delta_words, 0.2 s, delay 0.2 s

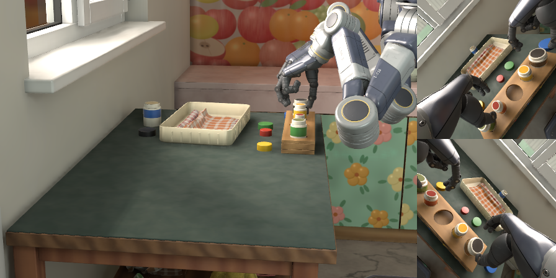R 264 384 1983, 0 100 0, -99 0 -12, 60, tips 15 9 125, 24 84 125, 6 84 125, -10 40 66, -21 40 59. L 237 384 1793, 0 100 0, 89 0 -46, 46, tips 15 -16 124, 24 -77 125, 6 -77 125, -10 -41 66, -21 -39 59. Base. Camera 1278, 0 26 97, 100 0 0

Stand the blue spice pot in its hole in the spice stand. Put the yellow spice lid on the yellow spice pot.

R left 13 up 3 away 1 tipaway 0 open 4t500498500i500502500m500502500r500500500l500500500 L left 8 up 1 near 4 cw 2 open 4t500502500i500498500m500497500r500500499l500500500 B500500500
